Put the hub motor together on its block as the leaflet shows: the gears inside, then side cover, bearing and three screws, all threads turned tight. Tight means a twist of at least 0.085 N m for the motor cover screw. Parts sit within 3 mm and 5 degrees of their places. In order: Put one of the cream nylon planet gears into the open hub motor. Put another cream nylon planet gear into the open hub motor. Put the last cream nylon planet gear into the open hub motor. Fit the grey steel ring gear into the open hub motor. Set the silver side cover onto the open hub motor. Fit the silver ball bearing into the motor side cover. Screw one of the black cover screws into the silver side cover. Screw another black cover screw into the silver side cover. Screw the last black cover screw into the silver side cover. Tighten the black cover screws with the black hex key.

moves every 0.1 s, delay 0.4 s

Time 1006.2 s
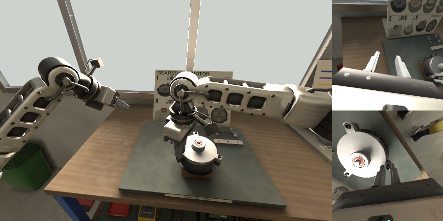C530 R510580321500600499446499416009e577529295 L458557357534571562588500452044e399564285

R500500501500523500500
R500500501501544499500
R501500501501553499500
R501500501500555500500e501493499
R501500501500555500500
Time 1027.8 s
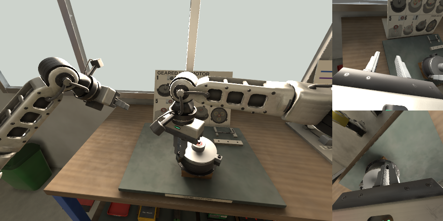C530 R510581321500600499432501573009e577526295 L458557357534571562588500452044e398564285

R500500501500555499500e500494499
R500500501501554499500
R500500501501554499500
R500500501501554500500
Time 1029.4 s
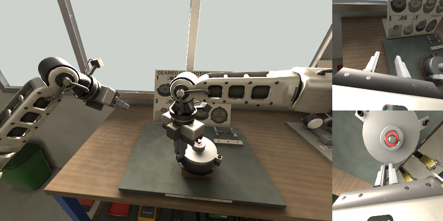C530 R510581321500600499553499415009e576518293 L458557357534571562588500452044e399564285

hold
R500500500
R500500500500500500500
hold
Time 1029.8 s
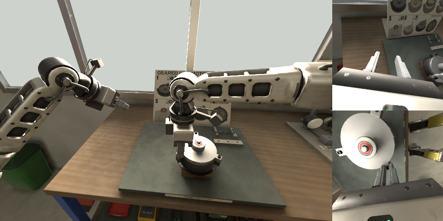C530 R510581321500600499488499401015e576515293 L458557357534571562588500452044e398564285

hold
R500495500
R501489501
R505484503501500500500
R510481507503500500500
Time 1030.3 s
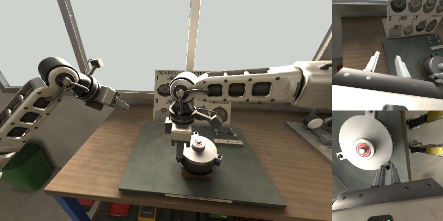C530 R510581321500600499486499401015e576515293 L458557357534571562588500452044e399564285

R518481514505499499500
R527484521506499499500
R535490527508500499500
R540496530509499499495e523496488
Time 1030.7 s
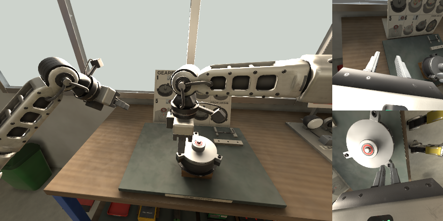C530 R513574323500600502487502401015e578512291 L458557357534571562588500452044e399564285

R542501531510499499500e523499488
R542504531510499499500e523506490
R541509530509499499500
R540513530509500499500
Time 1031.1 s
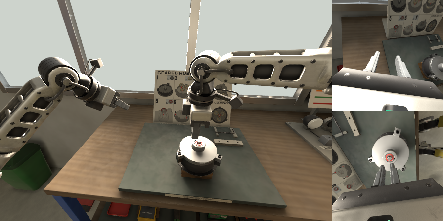C530 R530569336502599515488515402009e586510287 L458557357534571562588500452044e399564285

R539516530510500498500
R538519529510499498500
R537522528509499499500
R536525526509499499500
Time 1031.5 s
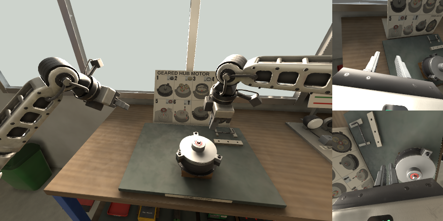C530 R546573348502596527489527404009e596514283 L458557357534571562588500452044e398564285

R533528524508500499500
R528528522507500500500
R522524517506499500500
R516519512505500499500
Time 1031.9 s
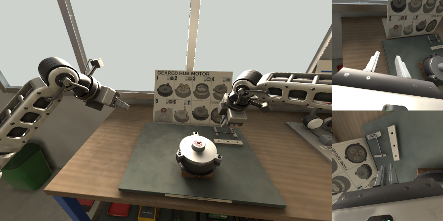C530 R562583360504591540492541409009e602521280 L458557357534571562588500452044e398564285

R509512507
R504507504501500500500
hold
hold
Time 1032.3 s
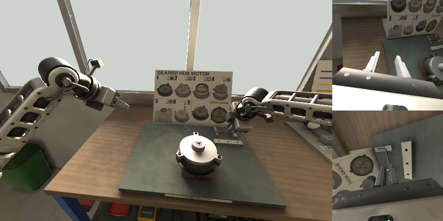C530 R573594368505587549492549413009e604528280 L458557357534571562588500452044e398564285

hold
hold
hold
hold
